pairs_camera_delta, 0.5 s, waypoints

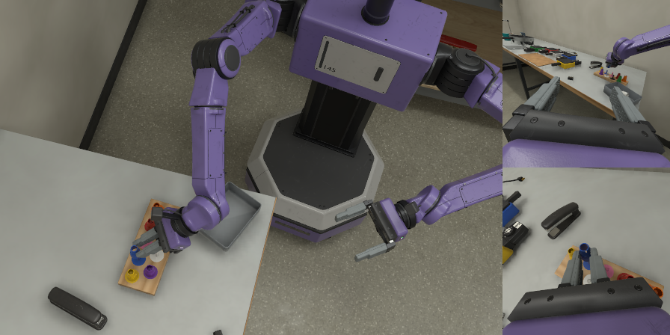R -259 191 1478, -79 47 40, -33 -87 38, 18. L 229 160 1443, -93 34 -16, -38 -83 41, 94. Camera 1530, 7 -42 -90

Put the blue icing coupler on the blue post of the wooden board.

R: position x=+2 y=+5 z=+12 rotation rx=+0.3 ry=+0.6 rz=+2.0 grip=-6
